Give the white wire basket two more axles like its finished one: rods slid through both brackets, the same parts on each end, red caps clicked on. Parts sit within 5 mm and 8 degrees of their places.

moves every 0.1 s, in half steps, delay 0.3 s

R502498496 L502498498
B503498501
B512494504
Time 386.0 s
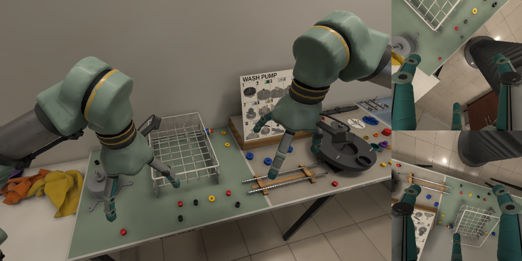C544 R553586324500600500400500502142t500418647i571541647m429541647e614546295 L469593306500600500600500499142t500582647i571459647m429459647e412560275

B525488508
B536483511
R509504514 B542480513
B545479514
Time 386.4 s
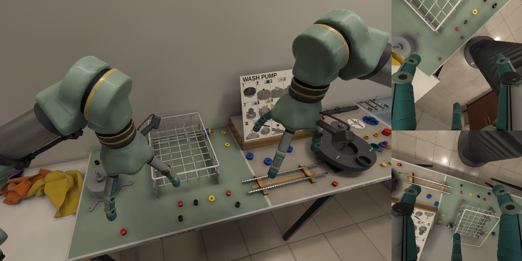C544 R553585325500600500400500501142t500418647i571541647m429541647e614546297 L469593307500600500600500499142t500582647i571459647m429459647e413560276

B544480513
L497494486 B538482511
B527487509
B515493505
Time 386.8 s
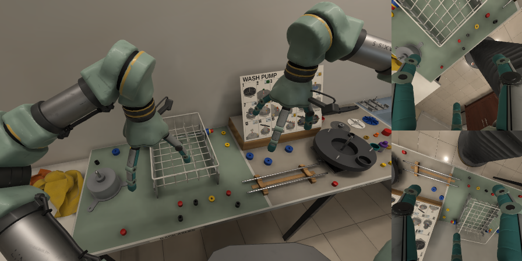C544 R558586346500600499400500497142t500418647i571541647m429541647e619547316 L475593325500600499600500503142t500582647i571459647m429459647e419560289

hold
hold
hold
hold
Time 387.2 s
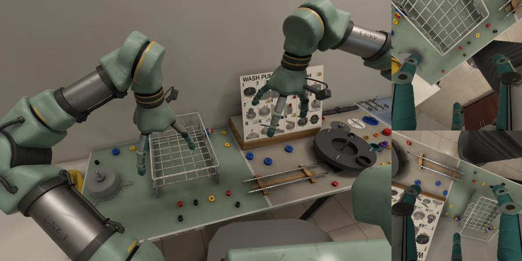C544 R560586356500600499400500495142t500418647i571541647m429541647e623546330 L478593333500600500600500505142t500582647i571459647m429459647e422560297

hold
hold
hold
hold
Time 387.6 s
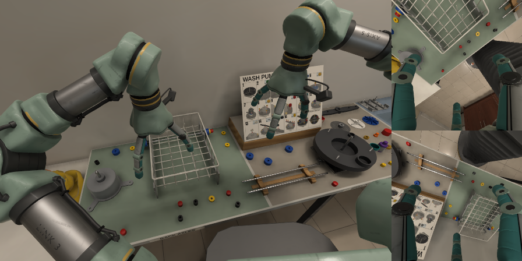C544 R559585354500600500400500495142t500418647i571541647m429541647e622546330 L477593331500600500600500505142t500582647i571459647m429459647e422560297

hold
hold
hold
hold
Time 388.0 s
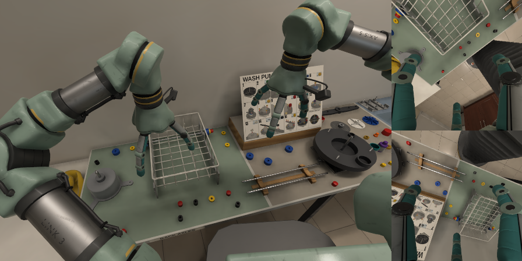C544 R560586355500600499400500495142t500418647i571541647m429541647e622546330 L477593332500600500600500505142t500582647i571459647m429459647e422560297

hold
R510512499500492500500t500504500i497498500m503498500 L502502504500492502500t500496500i496502500m504502500
R518526500500480500500t500512500i490494500m510494500 L499508512500484504500t500488500i489506500m511506500
R528548501500466500500i490494500m510494500 L496518524499472506500t500488500i490506500m510506500
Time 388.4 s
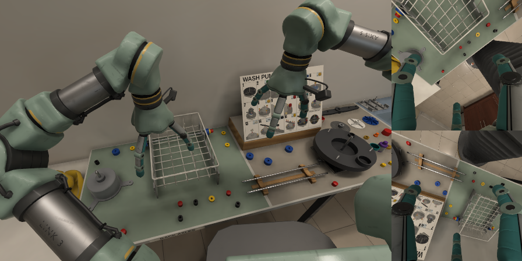C544 R560586355500600500400500495142t500418647i571541647m429541647e622546330 L477593332500600500600500505142t500582647i571459647m429459647e422560297

R538566506500454500500t500509499i491495499m509495499 L493524533499462508500t500490500i491506500m509506500
R547586509500442500500t500506500i491495500m509495500 L491532545499452512500t500494500i491506500m509506500
R553598509500434500500t500505500i490494500m510495500 L489538553497442514500t500495500i490506500m510506500
R557606510500428500500t500506500i490494500m510494500 L488544561495436514500t500495500i490505500m510505500
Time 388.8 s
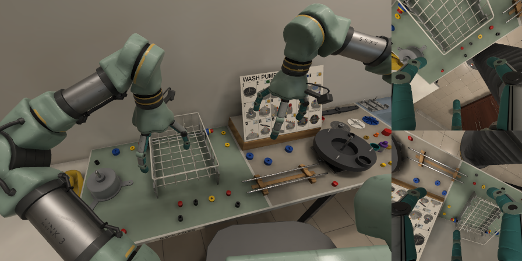C544 R561589355500600500401500487127t500428647i562536647m438536647e624548330 L477594334499600499599501512127t500571647i562464647m438464647e423560298

R560610508500426500500t500507500i490494500m510494500 L486546565495432514500t500494500i490505500m510505500
R559610510500424500500t500508500i490494500m510494500 L483548567493430513500t500492500i490505500m510505500
R559612510500424500500t500508500i490494500m510494500 L483548569491428513500t500492500i490506500m510506500
R559610510500424500500t500508500i490494500m510494500 L481550568489428513500t500491500i490506500m510506500
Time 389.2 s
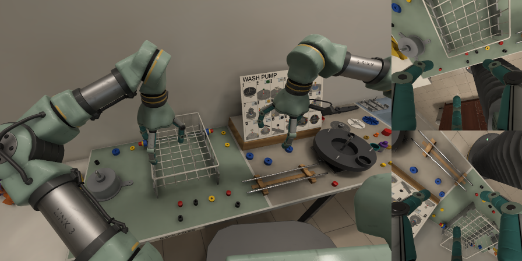C544 R570605357500600500413500451102t500437647i549528647m451529647e633557332 L474601343492600496590509543102t500563647i549472647m451472647e425562303

R560612508500424500500t500508500i490494500m510494500 L481550568489428513500t500491500i490506500m510506500
R559612510500424500500t500509500i489494500m511494500 L481550568489430511500t500492500i489506500m511506500
R560612508500424502500t500511500i489494500m511494500 L481550566487430509500t500489500i489506500m511506500
R559612510500424500500t500512500i490494500m510494500 L482548564487432507500t500488500i495503500m505503500
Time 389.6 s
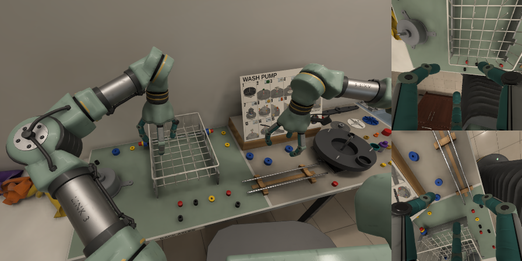C544 R579623359501600500439500420077t500447647i537521647m463522647e642567332 L471609354489598486566518573076t500552647i537478647m463478647e430564310

R559610510500424500500t500512500i495497500m505497500 L484544561487434507500t500488500i495503500m505503500
R555606510502428500500t500512500i496498500m504498500 L485540555489442505500t500487500
R552600507502432500500t500506500 L485534547489448505500t500497499i494504498m506504498
R544592504502442500500t500503499i493496498m507496498 L488528539492458503500t500497500i499501500m501501500
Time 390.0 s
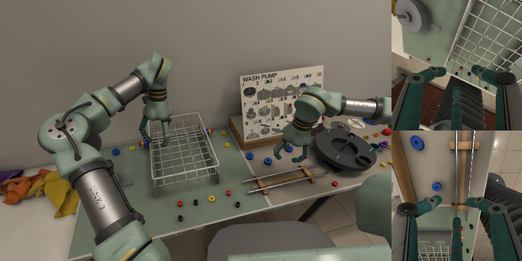C544 R588641361500600499476499403049t500461647i525514647m475515647e650577330 L468617364492597475534526590052t500539647i527484647m473484647e436568318

R536580504500454500500t500504500i499500500m501499500 L491524531494464501500t500497500
R524568502500470500500t500503499i497498499m503498499 L491518525496472500500
R514556501500482500500t500507498i494496497m506496497 L492514517496478500500
R504538498t500501500i501500500m499500500 L495508510
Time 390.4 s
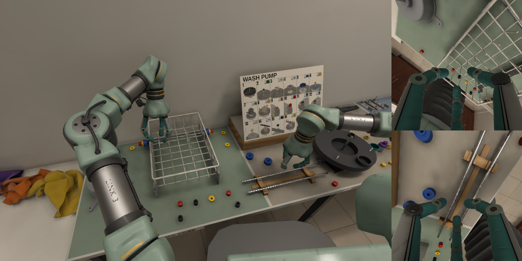C544 R595655363500600500508500400038t500469647i522513647m478513647e655585328 L466622371497595468509532594040t500532647i523487646m477487646e443572324

R502520498t500501501i504502501m496502501
hold
Ri503502501m497502501
hold
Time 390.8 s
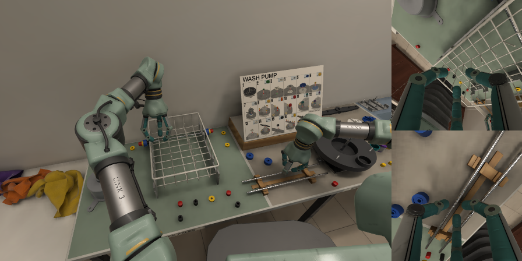C544 R598666363500600500522500403029t500474646i518510645m482510645e657590327 L465625375502594465496535594040t500528647i524486647m476486647e446575327

L500498498
hold
hold
hold
hold
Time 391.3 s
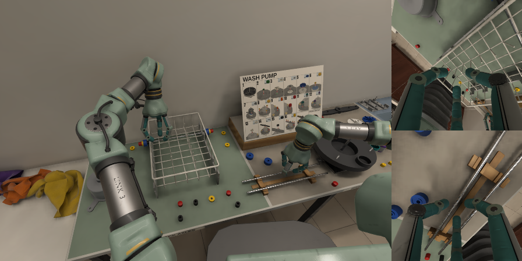C544 R598666363500600500522500403035t500474647i522513647m478513647e657591327 L465625376502594466496534594040t500528647i524486647m476486647e447575327

R498496496 L501496494
R499494494 L501496492
hold
L501496494
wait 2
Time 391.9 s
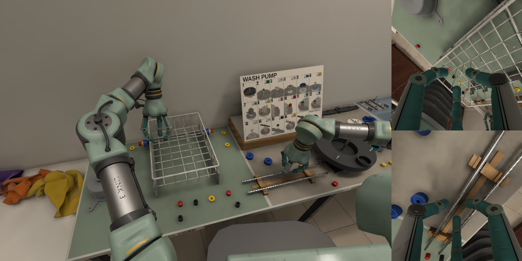C544 R598666363500600500522500403035t500474647i522513647m478513647e657591327 L465625375502594466496534594040t500528647i524486647m476486647e447575327

hold
R500510502
R500524504
R498532504
R498530502
R498520500
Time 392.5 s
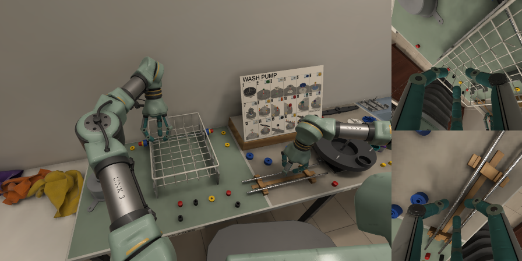C544 R598667363500600500522500403035t500474647i522513647m478513647e657590327 L465625375502594466496534594040t500528647i524486647m476486647e446574327

R498512500
hold
R500500500
hold
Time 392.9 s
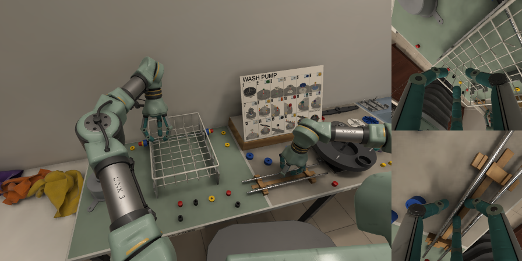C544 R598671364500600500522500403035t500474647i522513647m478513647e656593328 L465625375502594466496534594040t500528647i524486647m476486647e446574327

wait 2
Rt500504501
Rt500505500
Rt500505500
Rt500507499
Rt500507499
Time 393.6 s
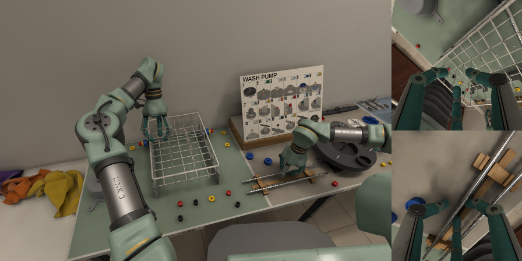C544 R598672364500600500522500403035t500475647i522513647m478513647e656594328 L465625375502594466496534594040t500528647i524486647m476486647e446574327

Rt500507499
Rt500507498
Rt500507498
Rt500508498
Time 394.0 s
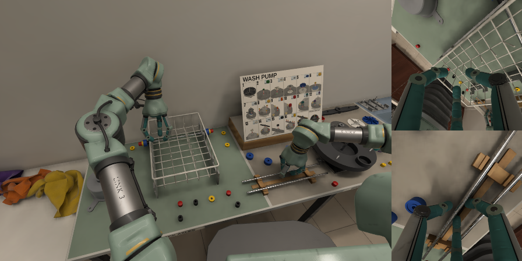C544 R598672364500600500522500403029t500484646i522513647m478513647e656594328 L465625375502594466496534594040t500528647i524486647m476486647e446574327

Rt500507498
Rt500506498
Rt500507498
Rt500507498
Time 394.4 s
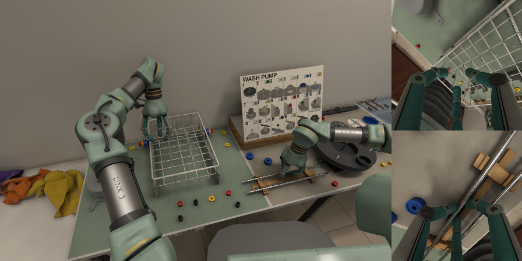C544 R598672364500600500522500403024t500492644i522513647m478513647e656594328 L465625375502594466496534594040t500528647i524486647m476486647e446574327

hold
Ri500497500m500498500
R498496498
R494486495
